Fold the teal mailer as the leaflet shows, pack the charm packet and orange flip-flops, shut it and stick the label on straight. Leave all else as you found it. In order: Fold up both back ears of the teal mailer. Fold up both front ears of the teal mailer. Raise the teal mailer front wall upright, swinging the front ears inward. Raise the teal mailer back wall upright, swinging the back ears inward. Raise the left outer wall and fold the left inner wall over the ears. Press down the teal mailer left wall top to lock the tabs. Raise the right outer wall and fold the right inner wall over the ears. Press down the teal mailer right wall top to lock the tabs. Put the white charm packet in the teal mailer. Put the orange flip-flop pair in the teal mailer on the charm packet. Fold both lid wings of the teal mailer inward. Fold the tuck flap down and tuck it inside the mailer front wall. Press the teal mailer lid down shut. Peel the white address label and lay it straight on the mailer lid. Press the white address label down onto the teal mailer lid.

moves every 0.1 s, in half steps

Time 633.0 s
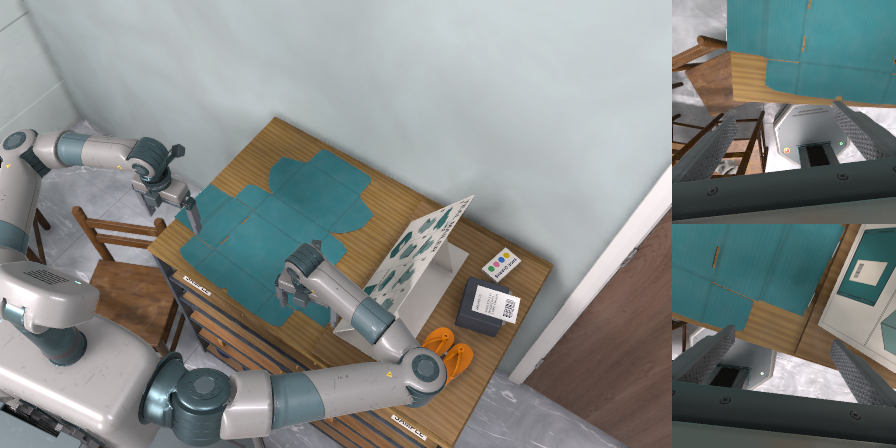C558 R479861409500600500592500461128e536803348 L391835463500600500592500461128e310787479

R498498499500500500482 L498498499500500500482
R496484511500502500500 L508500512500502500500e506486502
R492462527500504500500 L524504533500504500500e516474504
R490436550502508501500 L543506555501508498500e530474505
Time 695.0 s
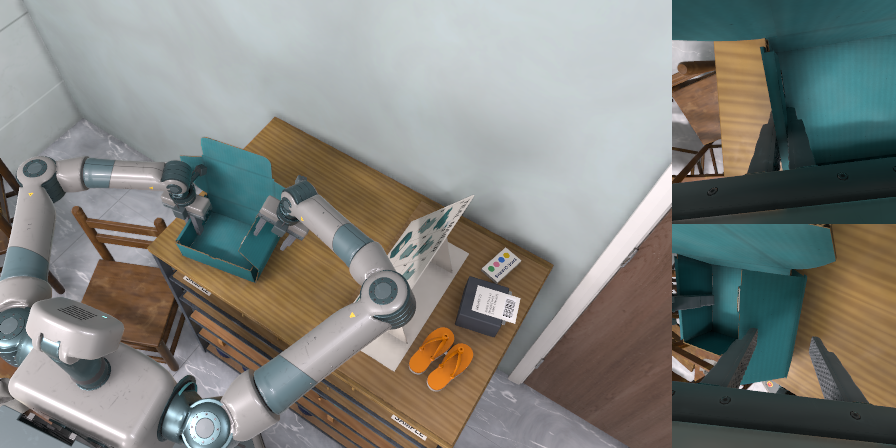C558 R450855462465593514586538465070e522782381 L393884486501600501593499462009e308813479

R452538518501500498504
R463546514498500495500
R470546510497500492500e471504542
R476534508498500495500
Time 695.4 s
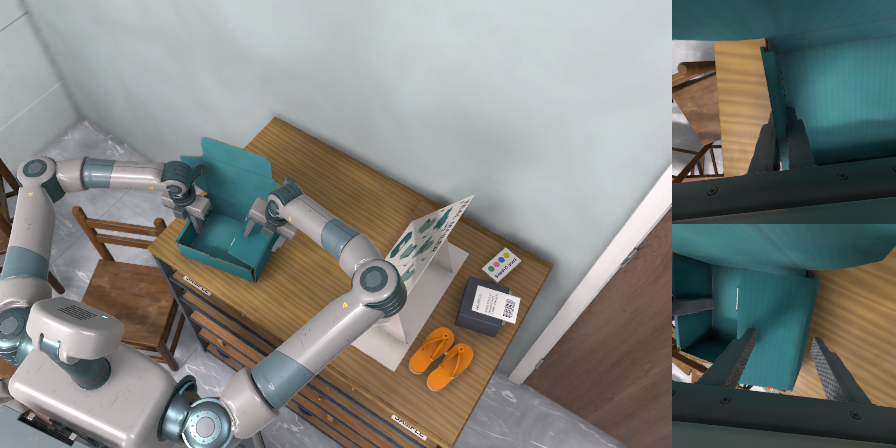C558 R443862464467593514587536465074e518784388 L393884486501600501593499462009e308813479

R481524505500500500490
R486522503500500500500
R491524501499500497500
R494528500497500492500
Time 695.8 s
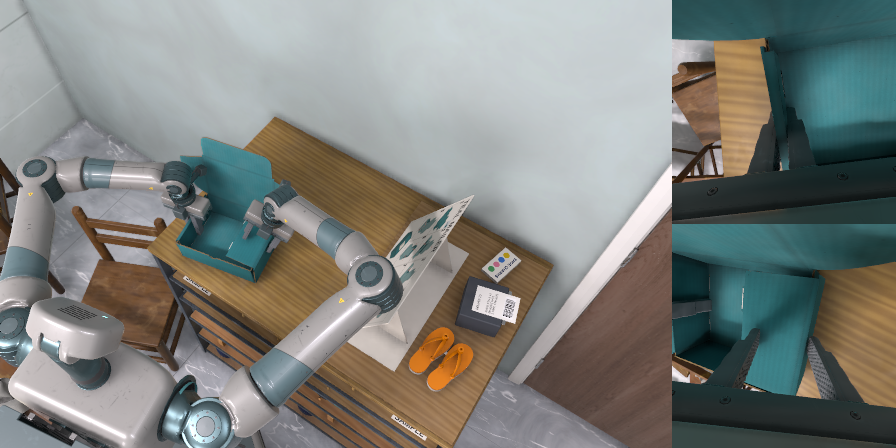C558 R441866465468594513587535465065e516785391 L393884486501600501593499462009e308813479

R498530499496500488496
R501534498494500483500
R503536497492500477494
R503536497489500472500
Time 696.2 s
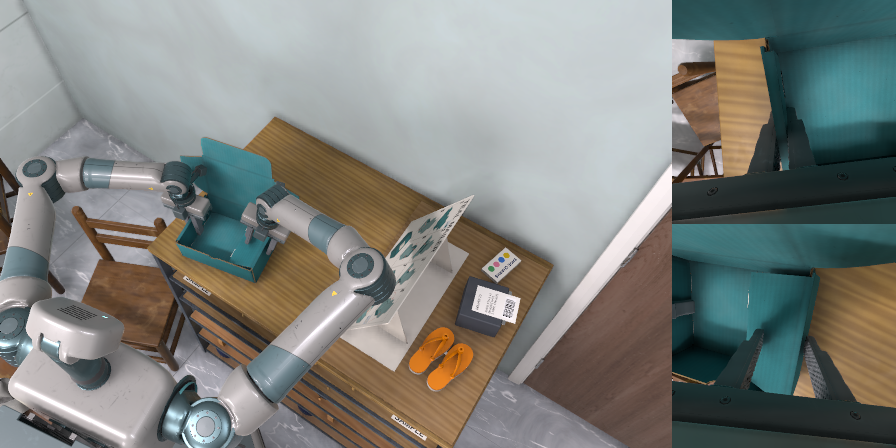C558 R441872465477597510590525463055e512784395 L393884486501600502593499462009e308813479

R504538495488500470494
R506540496488500470500
R504544495489500472497e439494552 L501502496
R506544496490500477500
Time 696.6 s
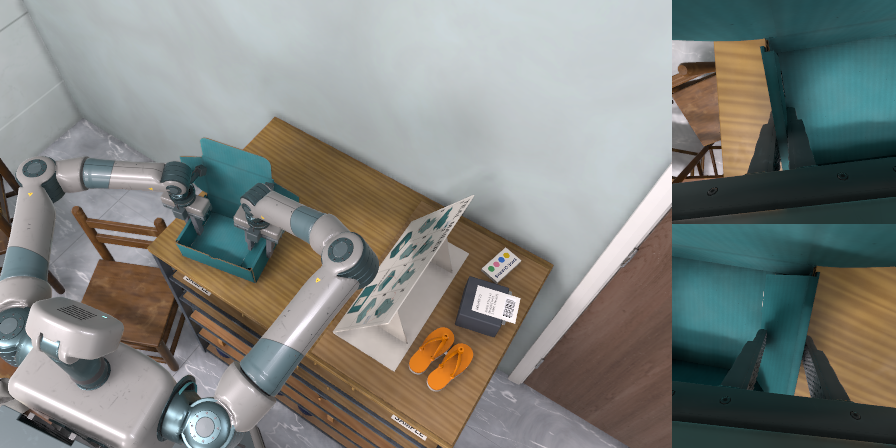C558 R442878465493600503592508462047e503782403 L393884486501600502593499462009e308813479

R504542495492500482500
R503534497
R504526495
R508514495
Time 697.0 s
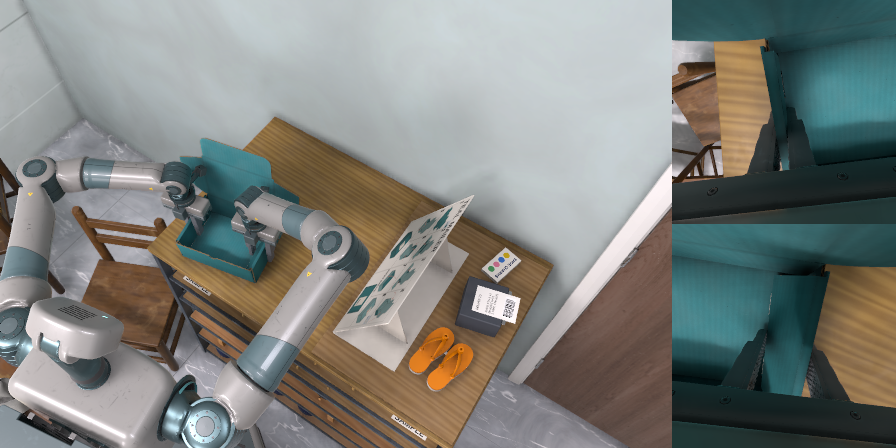C558 R443884464499600500593501462047e498783408 L393884485501600502593499462009e308813479

R514506492501500498479
R518500492503500503500
R516498491505500508461
R514496492
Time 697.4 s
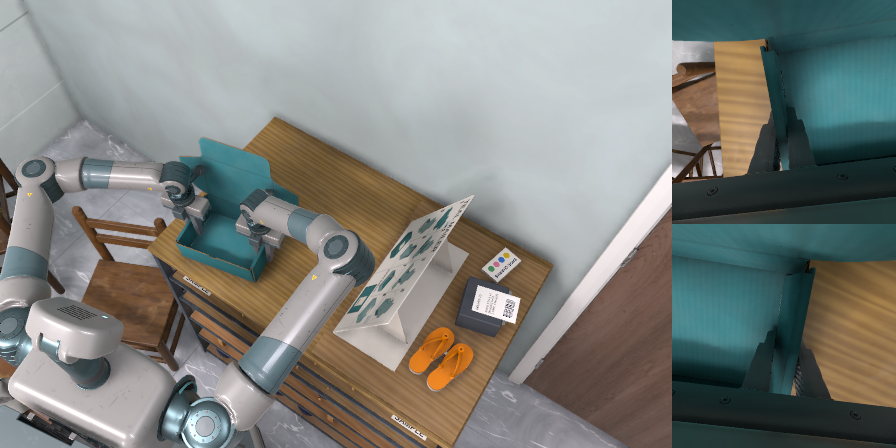C558 R445884463496600502592504462018e501784406 L393884485502600501593499462009e307814479

R511498494
R503496499499500497500
R500494500498500495500
R498494499498500495500
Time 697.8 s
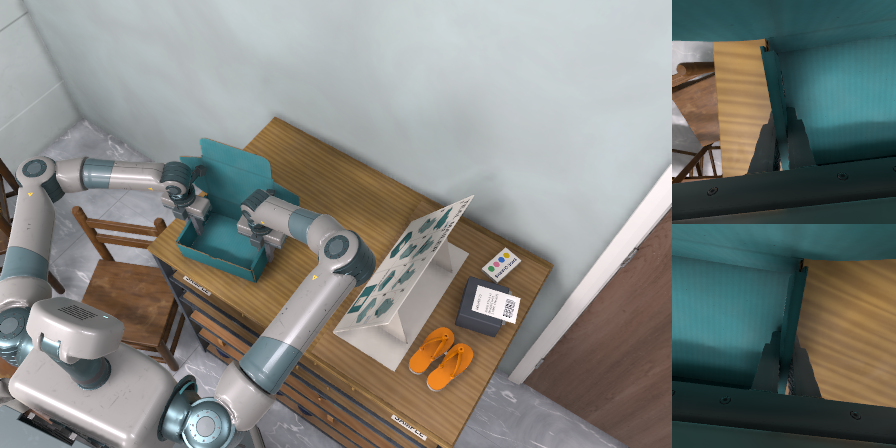C558 R446884463499600501593501462010e501783405 L394884485502600501593499462009e308814479

hold
hold
hold
R498498499501500503507 L501502498501500498521
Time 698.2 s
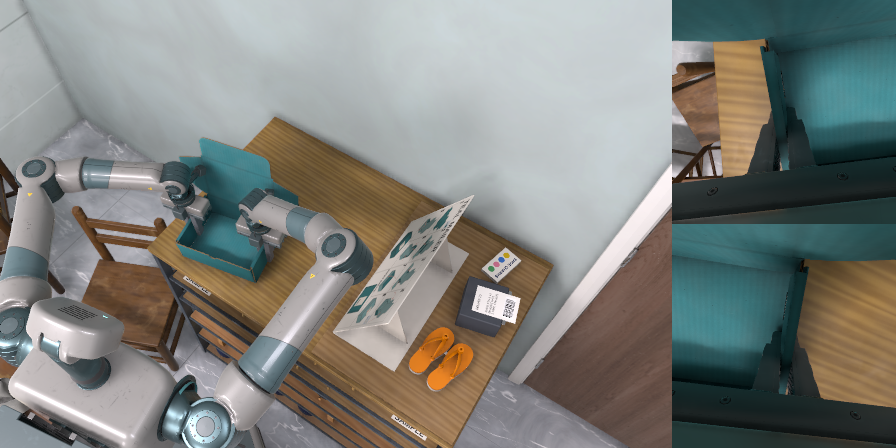C558 R446884463501600500593499462009e500783406 L393884485502600501593499462009e307814479

hold
hold
L499498497500500500500
L500494496
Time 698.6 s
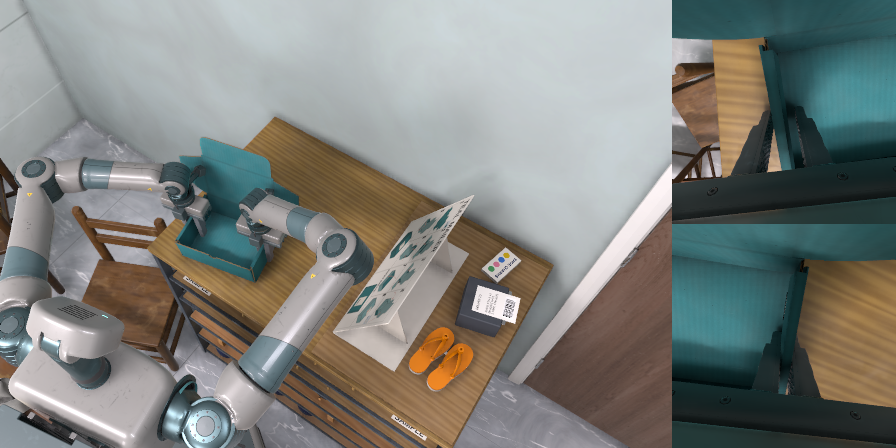C558 R446884463500600500593500462009e500783406 L394885486503600502593498462030e307814479

L500462496512500496500
L500422494528500489500
L498386493540500485500
L498370489545500483500
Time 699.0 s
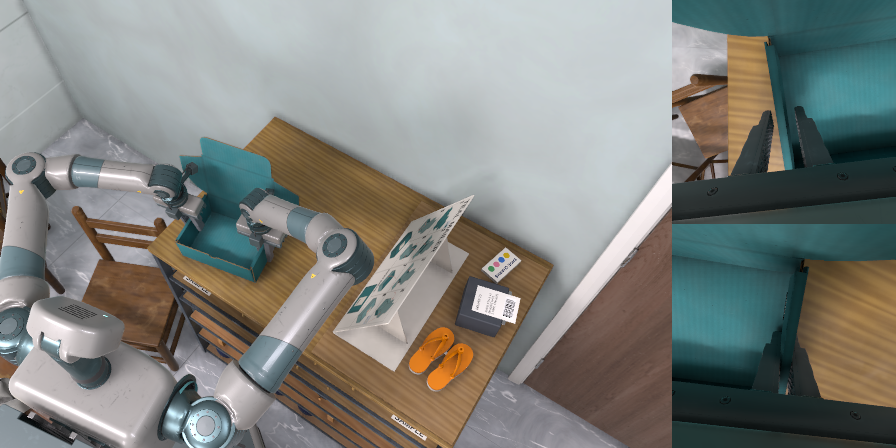C558 R446884463500600500593500462009e500783406 L393873485508598516592499462030e304809478

L505378481545500483500
L517394472545500483500
L541426454543500482500
L564458434545500483500
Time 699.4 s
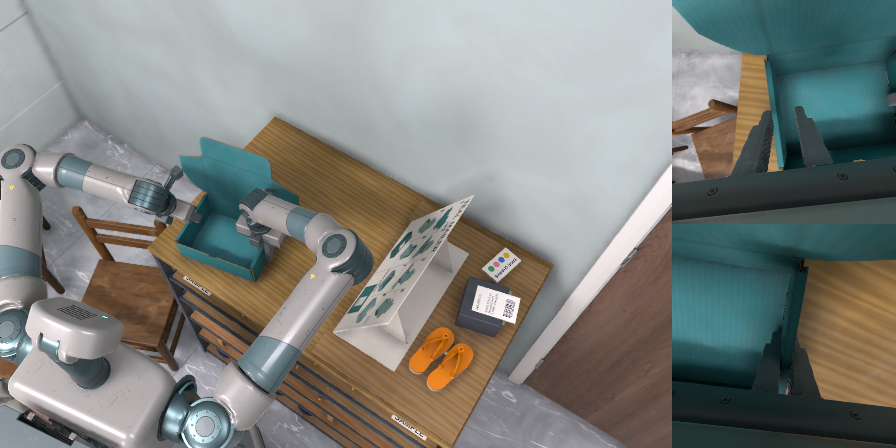C558 R446884463500600500593500462009e500783406 L397857480518590541592499462030e303800478

L584482416545498483500e628484517
L592494407546498481500e667490511
L597496404546500481500e692468497
L597500404543500482500e714442473
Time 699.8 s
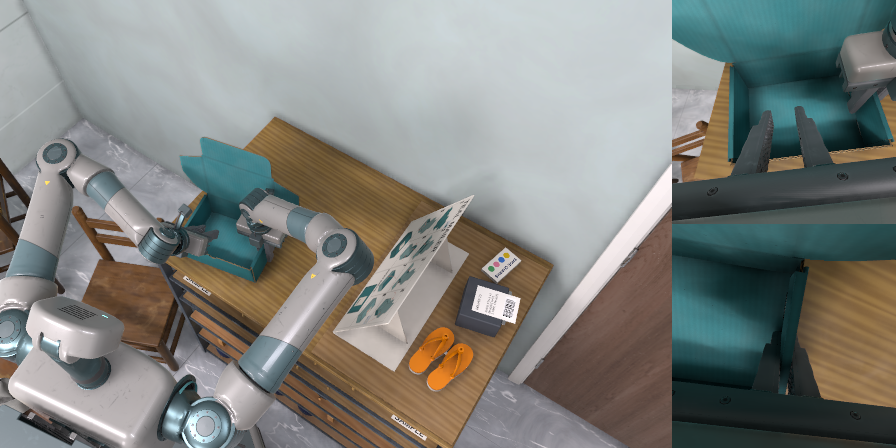C558 R446884463500600500593500462009e500783406 L412856466526574562593500462030e328797479

L602504413536500484500e717416448
L607510423528500489500e708408428
L607514438e673410419
L600516453508500497500e632438429
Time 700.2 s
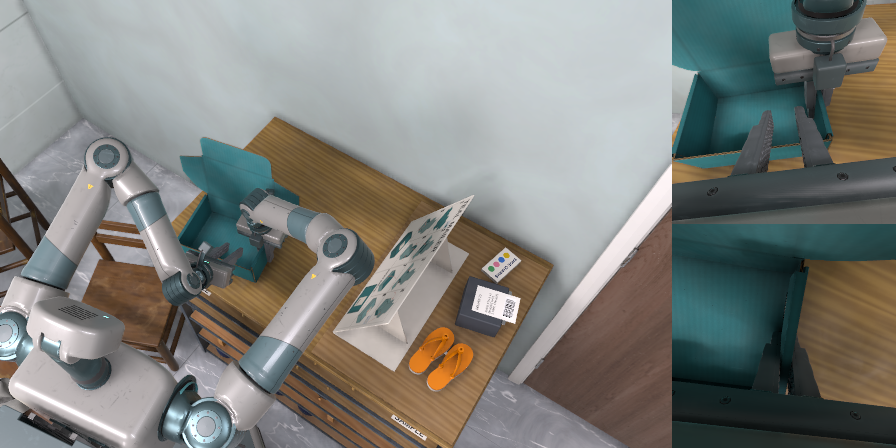C558 R447884463500600500593500462009e500783406 L429858454530562573593500462030e363782469

L572522474e582476454
L540528492
L514532503
L500532504
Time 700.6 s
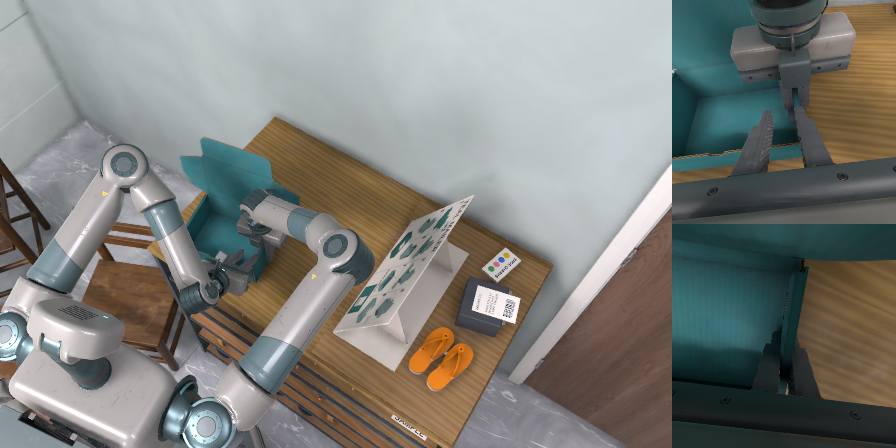C558 R447885463500600501593500462009e500783406 L437862452530561574593500463030e374780463

L498530499
R496494499500500500507 L497534497
L495536496
L494540500
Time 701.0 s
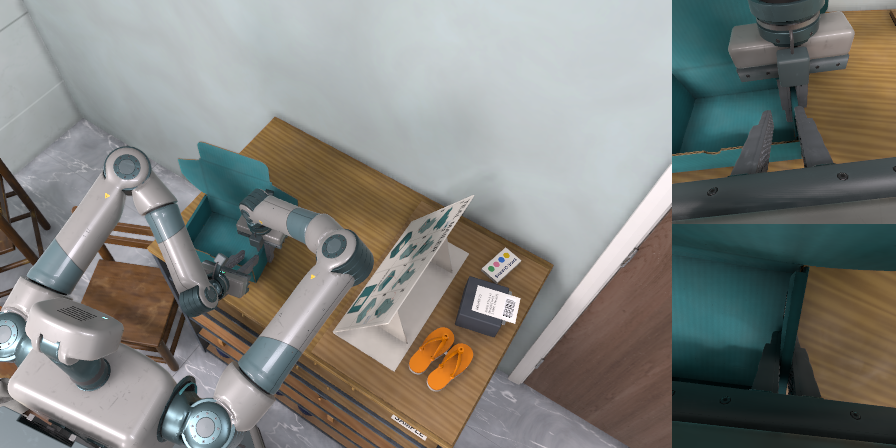C558 R446885463500600500593500462010e500783406 L437863452532558575593497463030e375782463

hold
hold
hold
hold
hold
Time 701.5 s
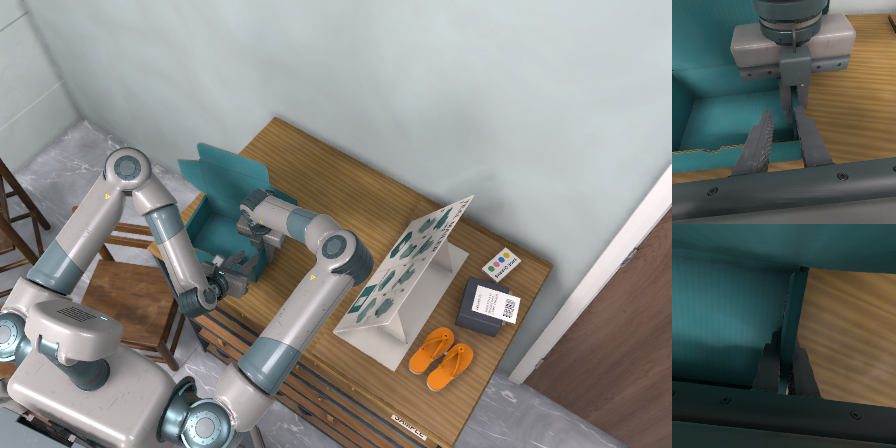C558 R446885463500600500593500462009e500784406 L437863452533557575593496463030e375783463

L491510495
R496494499500500500515 L485484490491500514500
L455466494485502516500
R499490497 L421450500482500514500
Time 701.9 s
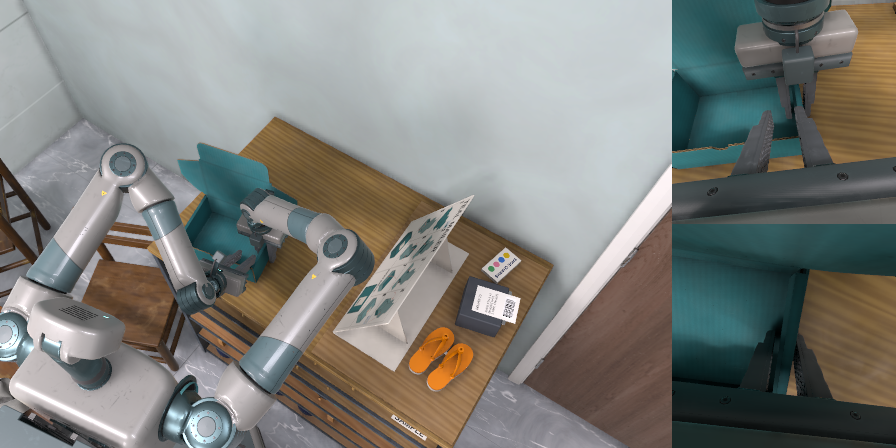C558 R447885463500600500593500462024e500783406 L434860452530562572593499462030e373780464

R497470497 L391444510479500511500
R495446496 L378446517477500510540
R496420499e497458486 L377452530473498509540
R498402499e497448480 L380452540470496510540
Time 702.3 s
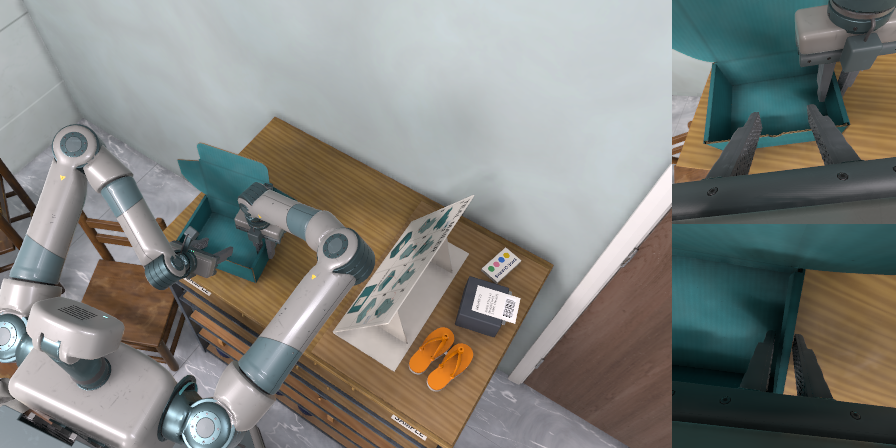C558 R446876463500600500593500462024e500779405 L415852455526573563593499463070e349771470

R500388500e496442477 L384454550470494510540
R504382495e500442472 L389456556470492510540
R531394475500502500500e522450453 L392456559471492508500
R563414453502504501500e545460432 L393458562471492508500
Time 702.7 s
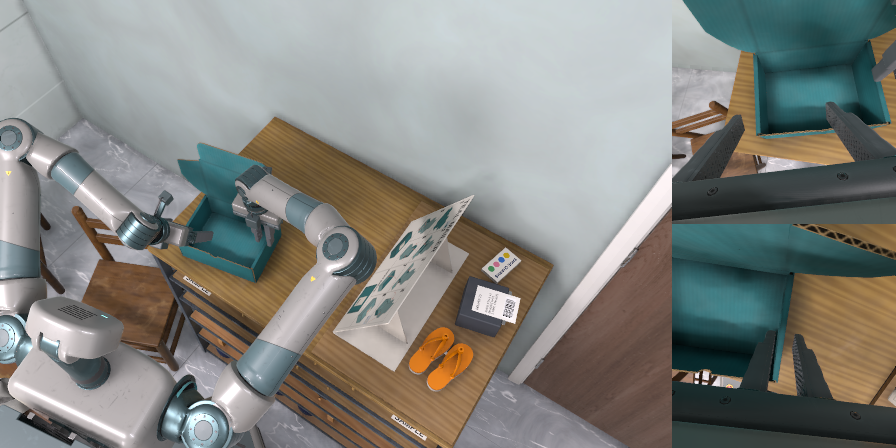C558 R447859462500600501593500462024e501769399 L399846463520583552594499466110e316768471

R587432435503504499500 L393458562471494508500
R597438430503506499506 L395458561472494511500
R598440428501506498500 L395458561472494511500
R598440428501506498500e562486400 L393458562472492511500e389520466
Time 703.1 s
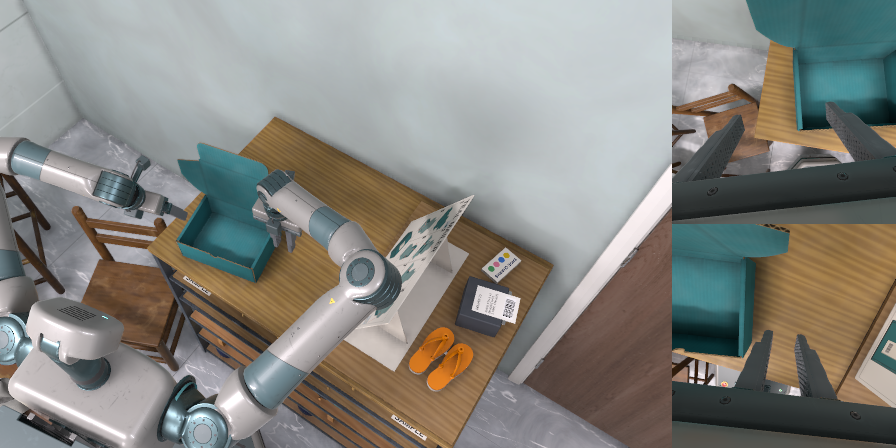C558 R462849452500600502591501459030e512765384 L381839474514591538595498469110e289771466

R598440428501506498500e558488398 L392456564470492510500e404520465
R598440428501506498500e553490396 L392456564470492510500e420518469
R598440428501506498500e550496397 L393458562471494508500e435520473
R601442427501506498500e546500398 L393458562473494509500e451516477
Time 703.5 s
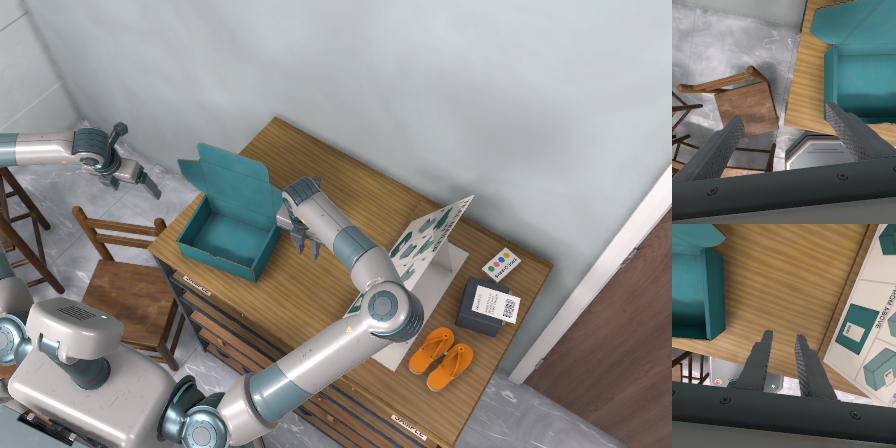C558 R480838439501600504590501456030e521763366 L361831486508598520597498474110e274774460

R600440429501506498500e541504400 L393458562472492511500
R600440429501506498500e536508400 L395458562472492511500
R598440428501506498500e532512405 L401462556475494510500
R598440428501506498500e527514408 L414466551477494508500
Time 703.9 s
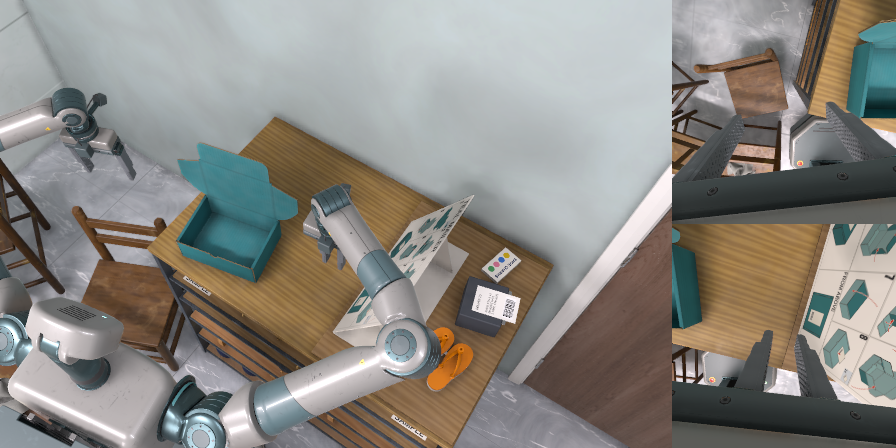C558 R496828428502600505588501453030e528764348 L345825496503600505597498478110e268776458

R598440428501506498500e523516412 L440476533
R598440428501506498500e519518417
R598440428501506496500e517520423
R598440428501508496500e515520428 L498498499501500503500
